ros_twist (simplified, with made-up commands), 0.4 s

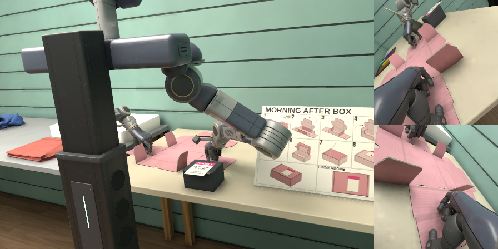R 438 -124 2, 8 7 -99, 75 65 11, 27, tips 15 18 106, 16 76 107, 6 44 74, -10 40 66, -21 39 60. L 486 253 2, -2 -10 -100, 19 98 -10, 28, tips 16 -17 107, 16 -77 107, 6 -44 74, -10 -40 66, -21 -39 60. Base. Camera -767 -640 532, 86 44 -25, 43 -90 -8

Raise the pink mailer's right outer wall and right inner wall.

right_twist: {linear: {x: -0.012, y: -0.069, z: -0.001}, angular: {x: 0.00, y: 0.00, z: 0.00}}
right_gripper: {position: 0.028}
right_thumb: {thumb_x: 0.000, thumb_y: -0.002, thumb_z: 0.002}
right_index: {index_x: 0.000, index_y: 0.000, index_z: 0.000}
right_middle: {middle_x: 0.000, middle_y: 0.000, middle_z: 0.000}
right_ring: {ring_x: 0.000, ring_y: 0.000, ring_z: 0.000}
right_little: {little_x: 0.000, little_y: 0.000, little_z: 0.000}
left_twist: {linear: {x: -0.012, y: -0.070, z: -0.004}, angular: {x: 0.00, y: 0.00, z: 0.00}}
left_gripper: {position: 0.028}
left_thumb: {thumb_x: 0.000, thumb_y: 0.000, thumb_z: 0.000}
left_index: {index_x: 0.000, index_y: 0.000, index_z: 0.000}
left_middle: {middle_x: 0.000, middle_y: 0.000, middle_z: 0.000}
left_ring: {ring_x: 0.000, ring_y: 0.000, ring_z: 0.000}
left_little: {little_x: 0.000, little_y: 0.000, little_z: 0.000}
cmd_vel: {linear: {x: 0.000, y: 0.000}, angular: {z: 0.002}}
